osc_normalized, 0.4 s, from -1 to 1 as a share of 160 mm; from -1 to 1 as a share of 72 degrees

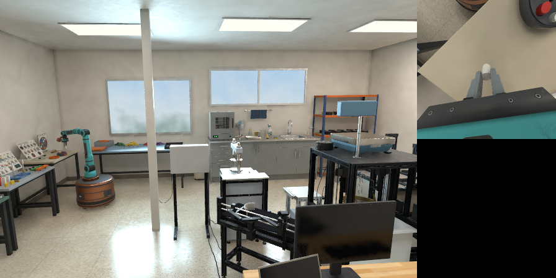R 465 -417 125, 0 -1 -100, 62 78 -1, 19. Base. Camera -508 4426 897, -33 -93 -16, -94 33 -1

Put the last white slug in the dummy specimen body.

[0.008, 0.565, 0.131, 0.001, 0.000, 0.106, 0.77, 0.000, 0.000, 0.000]
